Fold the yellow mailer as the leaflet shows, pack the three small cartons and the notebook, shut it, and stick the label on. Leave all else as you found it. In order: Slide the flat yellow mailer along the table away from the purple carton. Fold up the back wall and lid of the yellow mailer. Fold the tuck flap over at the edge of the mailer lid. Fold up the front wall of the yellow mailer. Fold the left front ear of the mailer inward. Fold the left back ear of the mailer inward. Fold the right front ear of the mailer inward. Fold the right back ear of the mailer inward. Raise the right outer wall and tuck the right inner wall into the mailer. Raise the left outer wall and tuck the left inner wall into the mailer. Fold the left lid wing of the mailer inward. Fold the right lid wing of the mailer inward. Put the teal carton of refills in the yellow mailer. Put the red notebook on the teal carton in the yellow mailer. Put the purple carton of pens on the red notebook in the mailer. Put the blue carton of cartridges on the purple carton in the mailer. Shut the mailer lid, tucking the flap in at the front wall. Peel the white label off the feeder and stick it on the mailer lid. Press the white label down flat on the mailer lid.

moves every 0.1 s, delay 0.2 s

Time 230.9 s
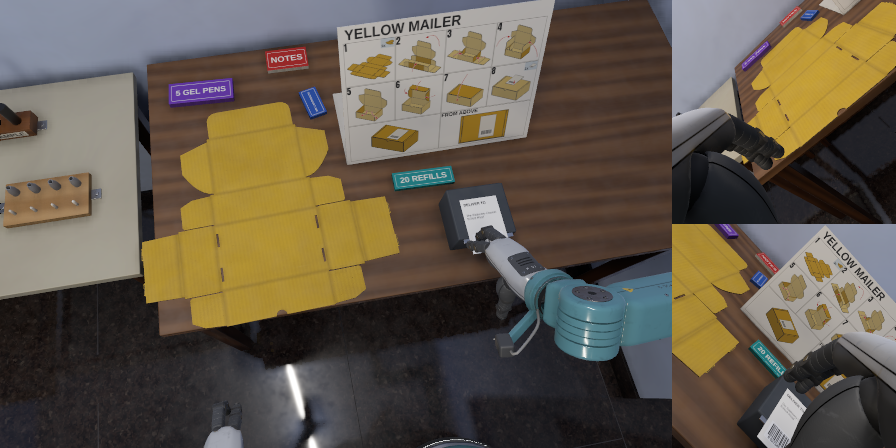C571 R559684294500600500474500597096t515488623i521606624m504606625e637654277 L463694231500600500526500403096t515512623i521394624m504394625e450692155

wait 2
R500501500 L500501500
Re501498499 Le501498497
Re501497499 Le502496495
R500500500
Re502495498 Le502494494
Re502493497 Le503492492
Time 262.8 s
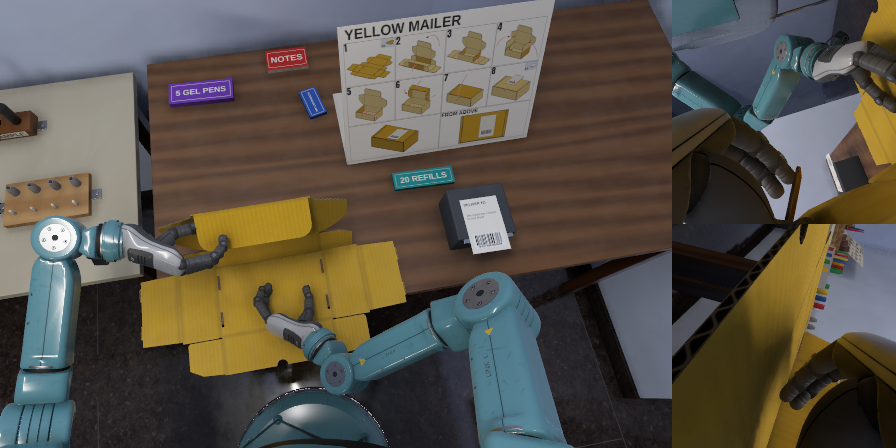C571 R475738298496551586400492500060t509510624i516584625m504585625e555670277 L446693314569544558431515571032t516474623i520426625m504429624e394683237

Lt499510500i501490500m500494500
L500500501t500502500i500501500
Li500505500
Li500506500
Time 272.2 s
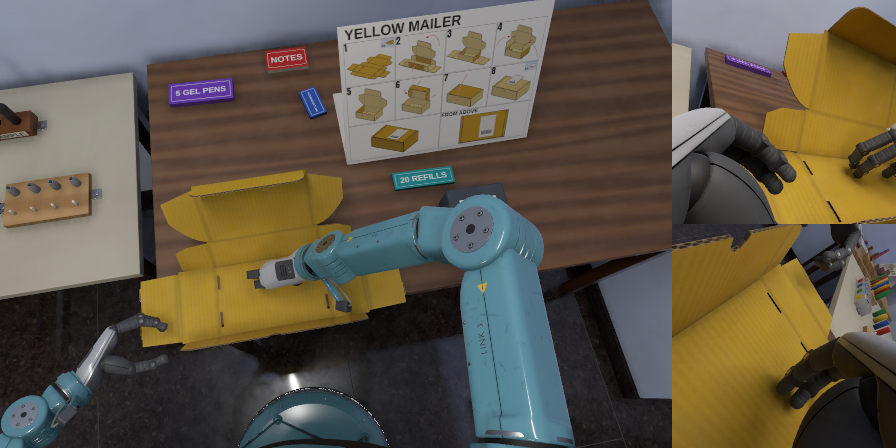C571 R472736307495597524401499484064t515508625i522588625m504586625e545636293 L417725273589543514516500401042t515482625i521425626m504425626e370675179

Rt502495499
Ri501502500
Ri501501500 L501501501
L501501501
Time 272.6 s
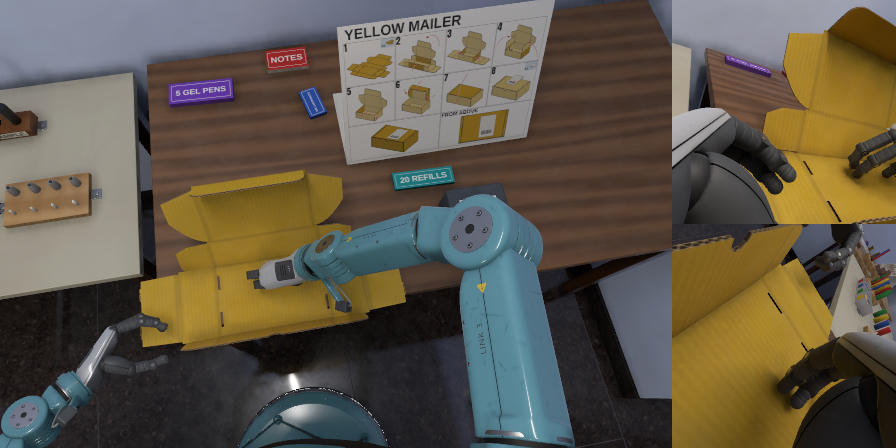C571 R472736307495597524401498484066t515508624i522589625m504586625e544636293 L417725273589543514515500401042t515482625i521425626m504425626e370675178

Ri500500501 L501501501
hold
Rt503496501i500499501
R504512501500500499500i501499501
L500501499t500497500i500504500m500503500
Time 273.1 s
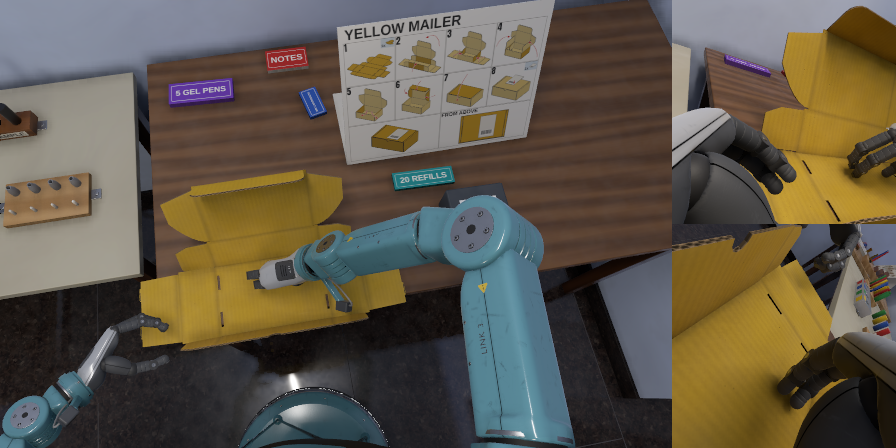C571 R472736307494597524401498483066t514507624i521589625m504586625e545636293 L418725273589543514515500401042t515482625i521425626m504425626e371675178

Rt504496501i501499501 L504504488t500494500i500507500m500505500
Ri501498500 L508507475m500505500
L510510466t500498500i500502500m500502500
L511510465t501492498i500506498m500503499
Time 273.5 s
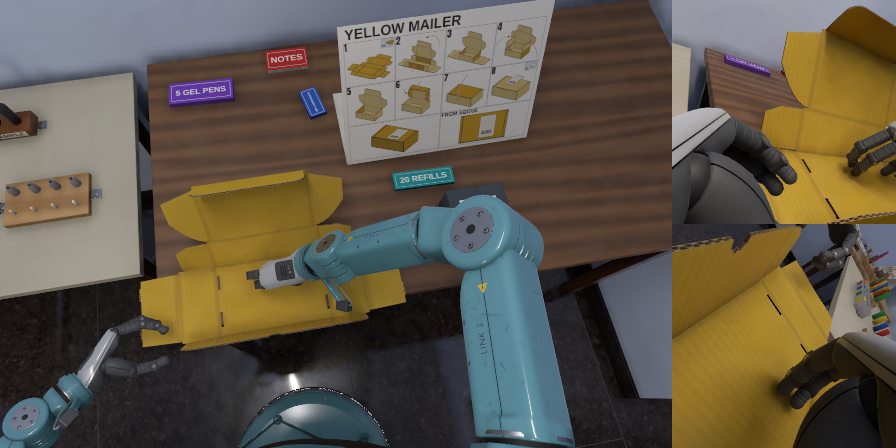C571 R471736307494597523401498483066t514507624i521588626m504586625e545636293 L418726271589543514515500401037t515480625i521428626m504427626e371675177

Rt504497500i501498500 L511508475t500498500i500501500m500502500
L511505488t501495499i500503499m500502499
Ri501497500 L516502499t501491498i500505499m500503499
L522501505t500501500i500498500m500500501e500504505
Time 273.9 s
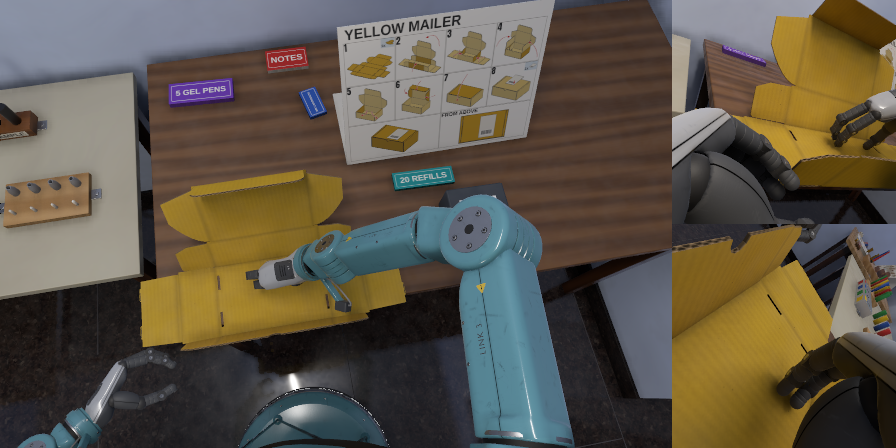C571 R471736307494597524401498483066t515507625i521588625m504586625e544636293 L423729257589543514516500401026t515473624i521434625m504431625e377674166

L521500509m500499501
Rt504498500 L516501512
Ri501496501 L509500520
L504500527
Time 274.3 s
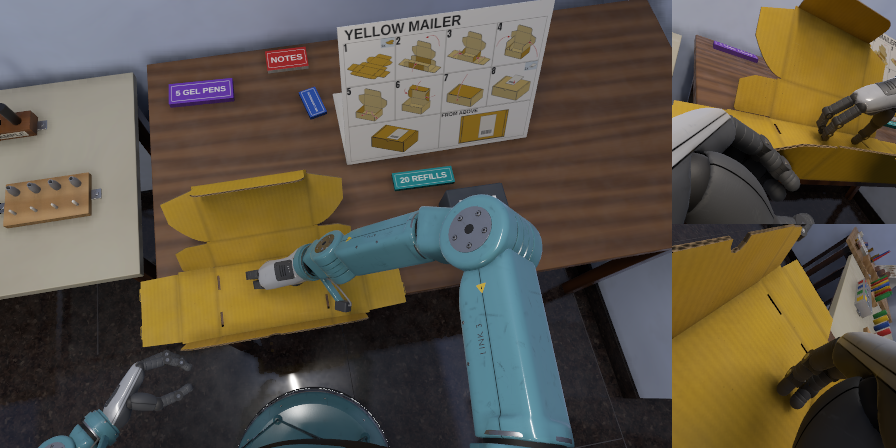C571 R471736307494597524401498483066t515506625i521588625m504586625e544636293 L430730258589543514515500401024t515472624i521433625m504432626e378676167

Ri501495501 L503500530
Rt505498500i501495500 L506501529
L512501525
Rt505499500i500494500 L519500520
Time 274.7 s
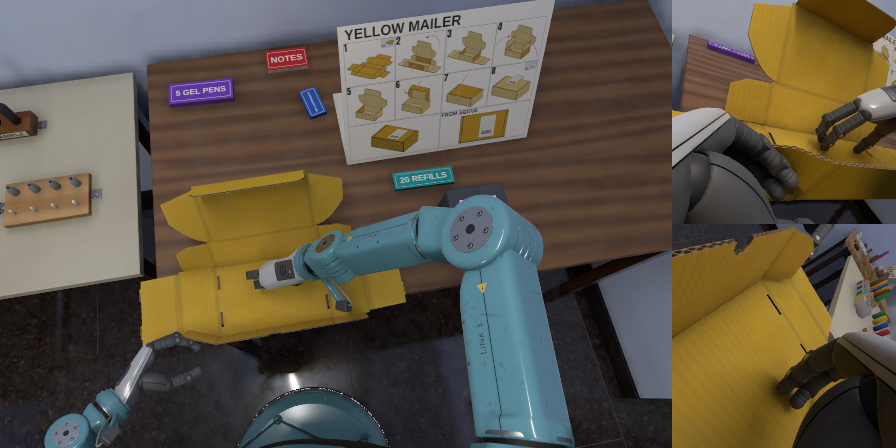C571 R471736307494597523401498483066t515507624i521588626m504586625e545636293 L433730267589543514515500401027t515474624i521432625m504432625e376679175

L525500516
L528500514i501498501
Rt505500500 L528500515
L526501515i501499501
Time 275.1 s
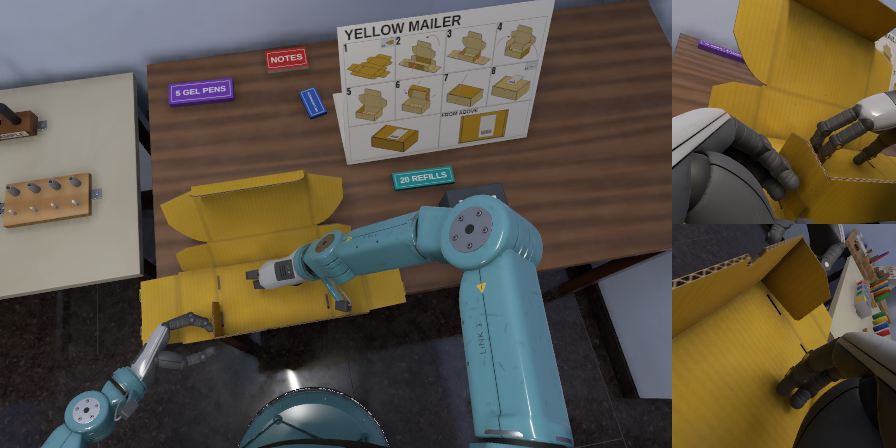C571 R471736307494597523401498483066t515506624i521587625m504586625e545636293 L441730276589543514516500401027t515474624i521433625m504431625e376683186

Rt505500501i500493500 L524501512
Rt505501501 L522501508
L514500504
L503500502
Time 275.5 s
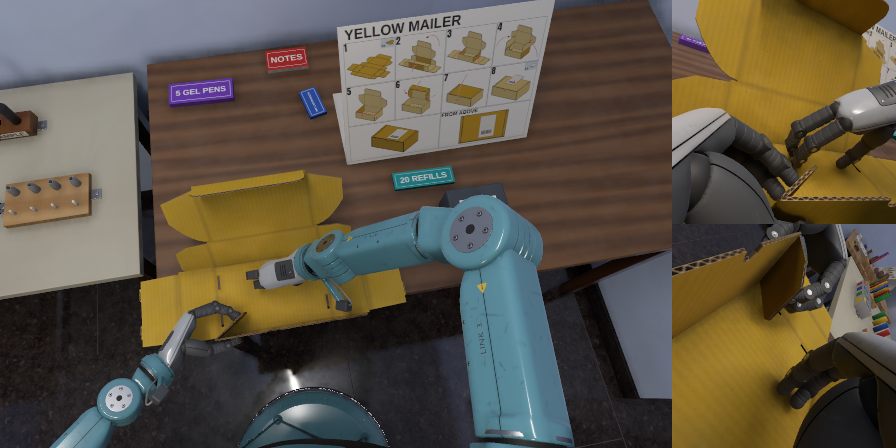C571 R471736307494597523401498483066t515506624i521588625m504586625e545636293 L451730280589543514515500401030t515476624i522431626m504431625e376684194

Ri501493500 L486501499i499501499e503501485
Rt505502500 L470501496t501497500e505501472
Ri501492500 L458501493e503499469
L454501495i500501500
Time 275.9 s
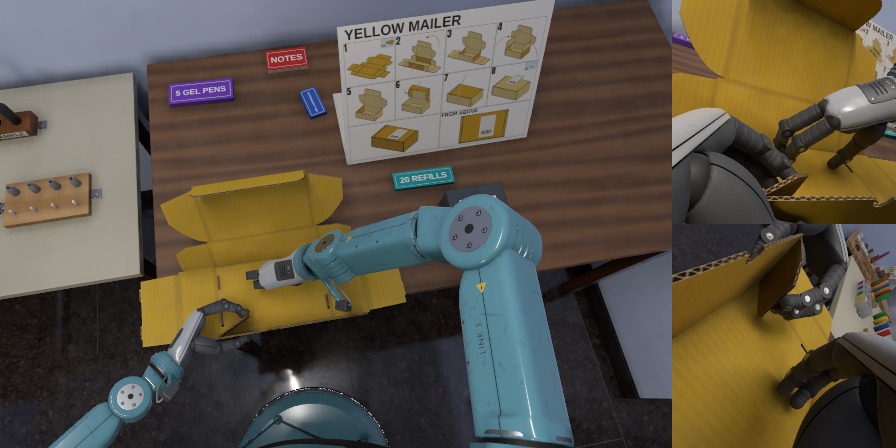C571 R471736307494597524401498483066t515506624i521587625m504586625e544636293 L453730281589543514515500401031t515477624i522431626m504431625e375683196

Rt505502501 L457502503500499499500t500496500
L462502513500498498500t500498500
Ri500491500 L463503524500496497500t500501500
L461504534500495497500
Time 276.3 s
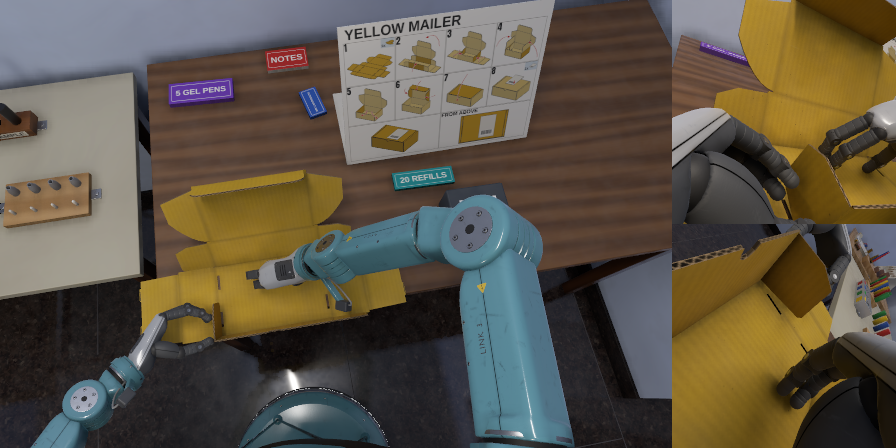C571 R471736307494597524401498483066t515506624i521587625m504586625e545636293 L435730280589542514516500401027t516474624i521432625m504431625e376683186

Rt505503501 L464504542500496497500
L471504548500498498500e504505544
Ri500492501 L479504552e506503552
L484504555e510500556
